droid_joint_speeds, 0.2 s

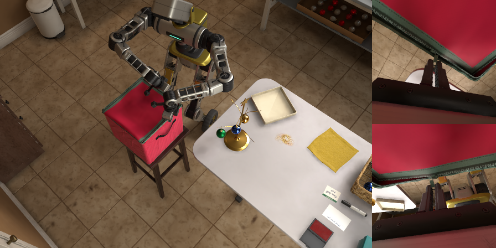R joints 104 4 -103 83 -50 79 82, 344 76 956, -40 13 -91, -19 -98 -6, 7. L joints 102 40 -100 87 -79 85 -33, 504 191 955, 2 -6 -100, -98 -19 -1, 7. Torso joints 372. Base. Camera 1257 777 2569, -41 -27 -87, -50 87 -3

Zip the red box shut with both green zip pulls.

[0.03, 0.22, -0.02, 0.30, -0.03, -0.43, 0.47, 1.00, 0.07, 0.13, -0.05, 0.38, -0.07, 0.06, 0.46, 1.00, 0.000, 0.000, 0.000, 0.00]
